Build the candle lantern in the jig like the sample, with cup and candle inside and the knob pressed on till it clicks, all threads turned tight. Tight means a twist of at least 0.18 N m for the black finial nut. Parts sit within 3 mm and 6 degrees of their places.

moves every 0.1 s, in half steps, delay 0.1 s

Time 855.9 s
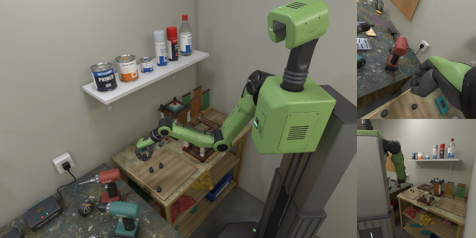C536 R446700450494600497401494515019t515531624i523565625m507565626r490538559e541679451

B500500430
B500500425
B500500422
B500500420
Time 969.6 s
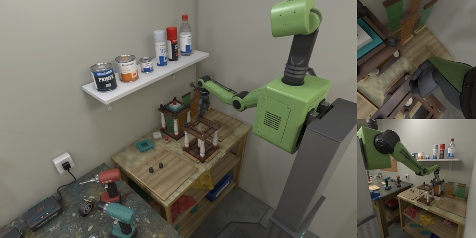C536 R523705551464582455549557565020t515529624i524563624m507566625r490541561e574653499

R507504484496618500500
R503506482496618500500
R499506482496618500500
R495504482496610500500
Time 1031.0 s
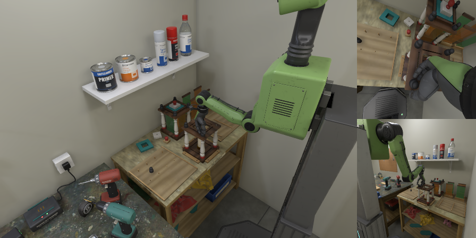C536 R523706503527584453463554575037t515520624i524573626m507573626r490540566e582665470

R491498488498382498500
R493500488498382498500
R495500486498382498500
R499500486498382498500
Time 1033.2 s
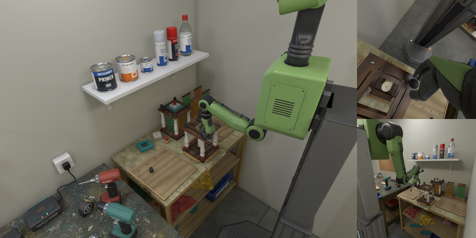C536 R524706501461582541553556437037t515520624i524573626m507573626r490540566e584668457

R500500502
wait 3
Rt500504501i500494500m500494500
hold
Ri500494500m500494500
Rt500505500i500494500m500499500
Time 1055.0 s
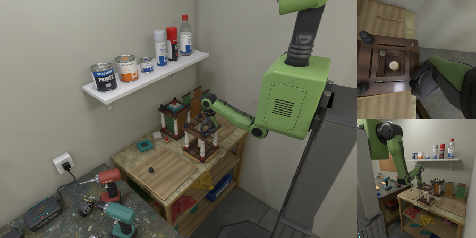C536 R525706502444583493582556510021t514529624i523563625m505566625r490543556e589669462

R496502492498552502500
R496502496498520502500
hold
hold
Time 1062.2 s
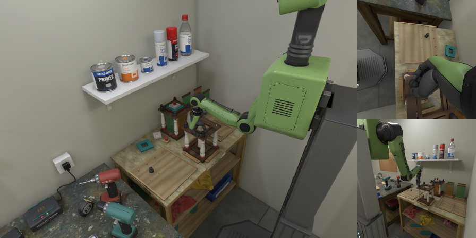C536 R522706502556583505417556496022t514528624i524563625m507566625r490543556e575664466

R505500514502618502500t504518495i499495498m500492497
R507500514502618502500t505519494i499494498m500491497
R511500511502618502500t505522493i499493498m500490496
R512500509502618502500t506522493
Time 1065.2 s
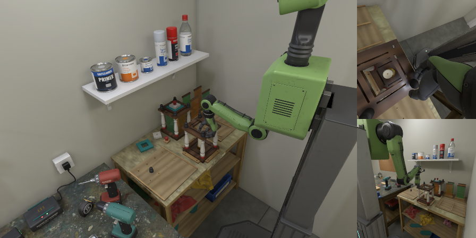C536 R524706502445582515578557476039t516520624i524575625m507574625r490540564e588669459

R502498502504480504500r500500501
R504498504508458506500
R504496506510440507500
R504496508514428507500
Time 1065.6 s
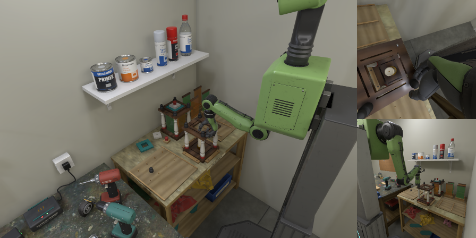C536 R524706502441580509580559489040t515520624i524575625m507574625r490540566e590669459

R502496508516424507500
R500496508518424505500
R498496508520422503500
R496498508522422501500
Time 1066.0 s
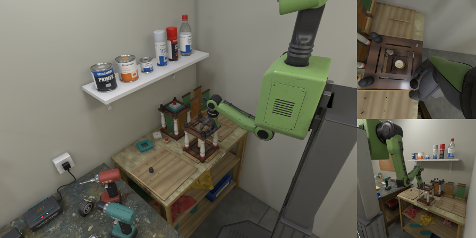C536 R525705503440578483567561543040t515520624i524575625m507574625r490540566e597670460

R494498506522424501500
R494498506522424499500
R492500504524424497500
R490500502524424497500
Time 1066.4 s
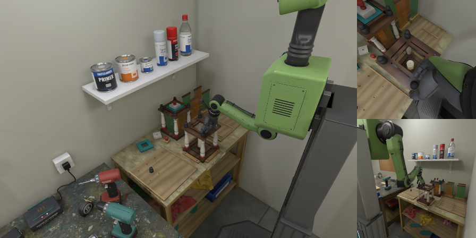C536 R525705503453582467537552577040t515520624i524575625m507574625r490540566e600670461

R492502500526426497500
R492502498528426495500
R492502496530426495500
R492502494530426495500
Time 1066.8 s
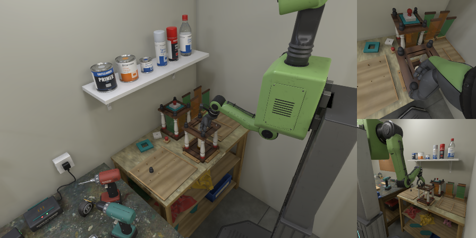C536 R523705504478591465484532593040t515520624i524575625m507574625r490540566e601670460

R494504492532428492500
R494506490534428492500
R496508490536428492500
R498508490538430492500
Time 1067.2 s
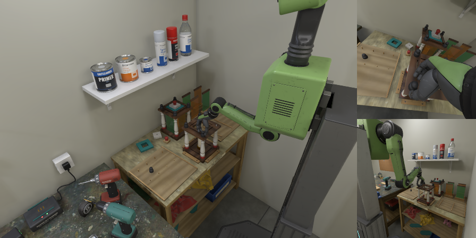C536 R523707503496598478444516581040t515520624i524575625m507574625r490540566e602670457

R499510488540432492500
R499510488540434492500
R500510490538444492500
R500508492530456493500
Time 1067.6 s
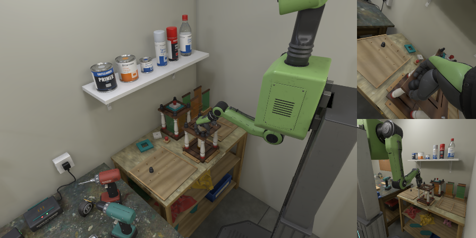C536 R523709502506600508412502547040t515520624i524575625m507574625r490540566e604671452

R502506496518474495500
hold
hold
R500500500500500500500i500499501
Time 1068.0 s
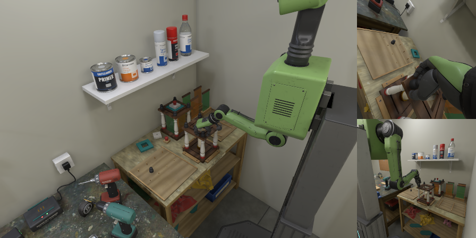C536 R523709502506597523404500527040t515520624i524575625m507574625r490540566e606671449

hold
Rt500504500i500497500m500496500
R500502500t500505500i500494500m500495500
Ri500494500
Rt499504500i500494500m500495500
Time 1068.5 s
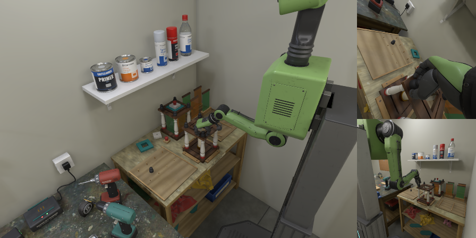C536 R523709502506597524404499527033t516523624i524572626m507570625r490540566e606671448

Rt499504500i500493500m500495500
Rt500504500i500493499m500495500
Rt500504500i500493500m500495500
Rt500499500i500494500m500495500
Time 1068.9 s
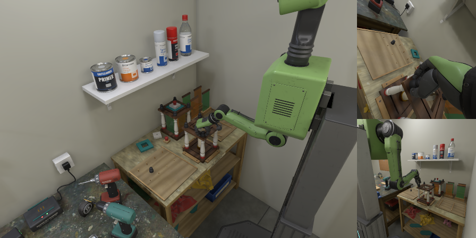C536 R523709502506597523404499527023t515527625i524565626m507565625r490540566e606671448

Ri500499500m500495500
Rt500503499i500497499m500499499
Rt501514497i499493498m499495498r500500499
Rt502524493i498488496m499491495r500500497
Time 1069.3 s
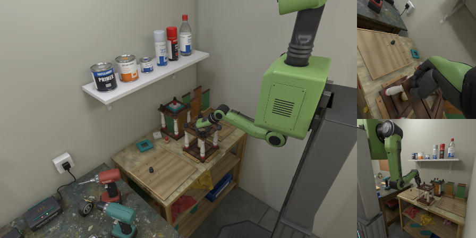C536 R523709502506597523404499527020t515527624i524563626m506562625r490540566e606671448

Rt503530489i497484494m499487494
R500502500496504500500r500500497
R500502502492510500500i498484494r500500497
R500500502488518503500
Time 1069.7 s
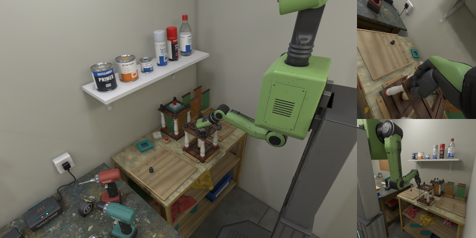C536 R523709502506597522404500529017t514529624i523562625m506560625r490540563e605671449

R502500504484524505500r500500497
R502500504482528507500
R500500504482528509500t506527490r500501497
R500500504484528509500
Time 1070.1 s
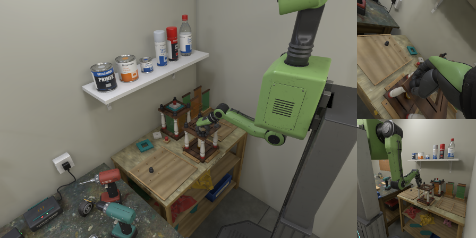C536 R523710502505599510411500545016t512530624i525561625m506561625r490540559e605671451

R502500504485528511500
R502500504485530511500t509527490r500501498
R502500502485530511500
R502500502485530513500t512527490m499486494r500501499
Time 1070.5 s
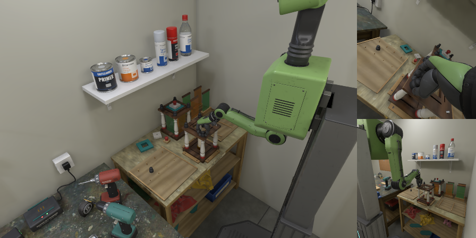C536 R523710502497600496424500564016t509530623i525560625m506562625r490542556e607671452

R502500502485530515500
R502500502487528515500
R502500502489526515500t515527490i496485494r500501499
R502502500491520512500
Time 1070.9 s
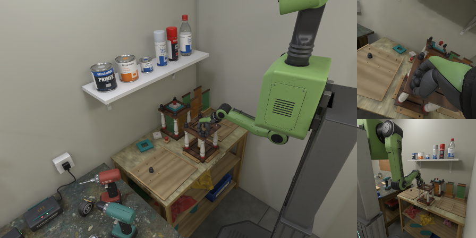C536 R524710502487598489436500577015t508531623i525560625m505561625r490542556e609670452

R502502500492514508500
R500500500496508504500t517527490i495484494
R498500500498504502500
hold
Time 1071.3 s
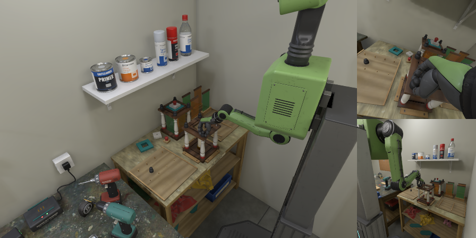C536 R524709502480597487443500582015t508531623i525561625m505561625r490543555e611670452

Rt518527490i496482493
Rt514521493i497486495m500490495
Rt505507499i499495499m500496499
Rt500499500i500501500m500501500
Rt500498500i500502500m500503500
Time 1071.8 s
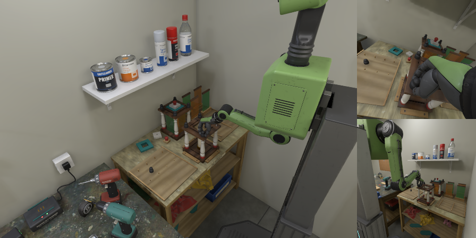C536 R524709502480597486443500582016t509531623i524562626m505561625r490543555e611670452

Rt500497500i500503500m500504500
Rt501496500i500504500m500505500
Rt504491500i500510499m501511500r500498504
R500500500t507491501i500508500m501512501r500497506
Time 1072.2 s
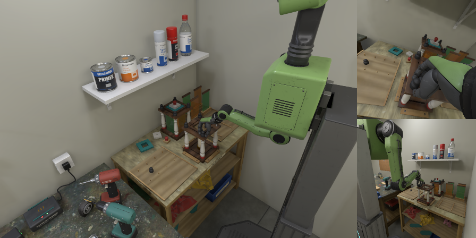C536 R523710502480597486443500583023t508527623i524565626m505564625r490543555e611670452

Rt506495501m502511501r500497507
Rt503499501i499501500m501505501r500499506
Rt501501500r500500505
R498502498502494496500t501501500
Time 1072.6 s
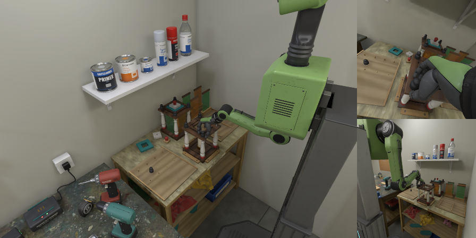C536 R524709502480597486443500582040t514519624i524573626m506576625r490540563e611670452

R498502498506486492500
R496500498511478487500m500499500
R496500498515470483500
R494500496519462481500m500498500
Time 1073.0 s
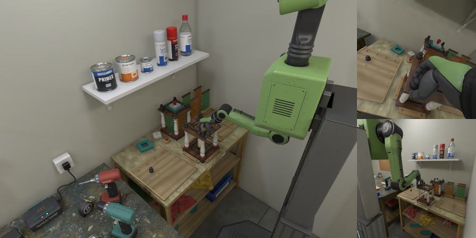C536 R524710502486598489436499577039t515520624i523573625m506576625r490540566e610670452

R494500494521456479500m500498500
R496500494523454481500m500498500
R498500494525456485500
R498500494525458489500
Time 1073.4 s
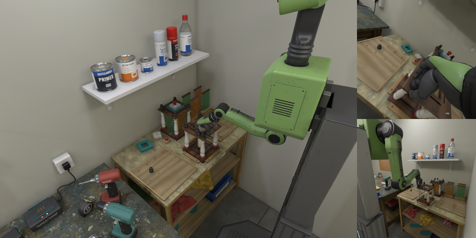C536 R523710502502600503416500555038t515520624i523573625m506574625r490540566e606671452

R500500494524464491500
R500500496518472493500
R500500498512482495500
R500502498506490498500
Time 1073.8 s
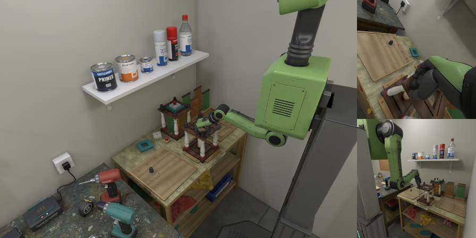C536 R523709502506598521405499531038t515520624i523573625m506573625r490540566e606671449

Ri501500500
hold
hold
Rt500505500i500495500m500495500
hold
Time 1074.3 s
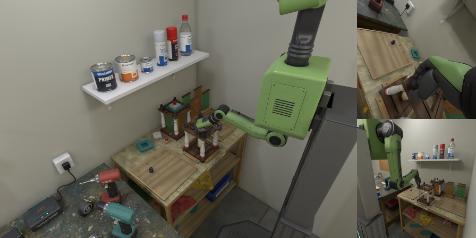C536 R523709502506597524404499527037t515520624i524573625m506573625r490540566e606671448

R500502500t500505500i500495500m500495500
Rt500504500i500494500m500495500
Rt500504500i500495500m500495500
Rt500504500i500494500m500495500
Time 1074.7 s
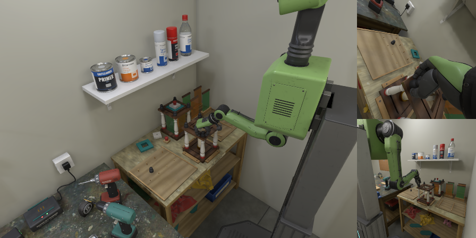C536 R523709502506597524404499527026t515526624i524568626m506566625r490540566e606671448

Rt500499500i500494500m500495500
Rt500499500i500494500m500495500
Rt500502499i500498499m500499499
Rt501514497i499494498m500496498r500500499
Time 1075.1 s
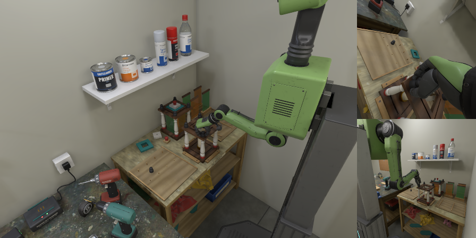C536 R523709502506597524404499527022t515526625i524563626m506562626r490540566e606671448

Rt502525492i498490496m499492495r500500497
Rt503530489i498486495m499488494
R500502500498502500500m499487494r500500497
R500502502494508500500i498485495r500500497
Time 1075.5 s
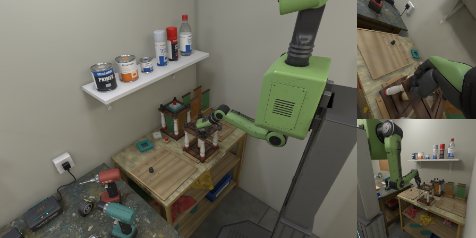C536 R523709502506597524404499527018t515530624i524563625m506562625r490540563e606671448

R500500502490514502500t503527490
R500500504486520505500r500500497
R500500504482526505500
R500500506482528507500t505524492i497487496m500490496r500501497
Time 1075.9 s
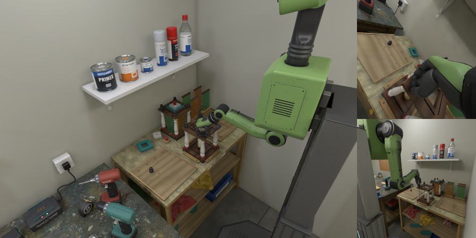C536 R523710502506599515407500538017t513530624i524562625m505561624r490540560e605671449

R502500506482528509500t505520494i497489497m500491497
R502500504484530509500t507523492i497488496m500490496r500501498
R502500504485530511500t507526491i498486495m500489496r500501498
R502500504485530511500t508527490m500488495
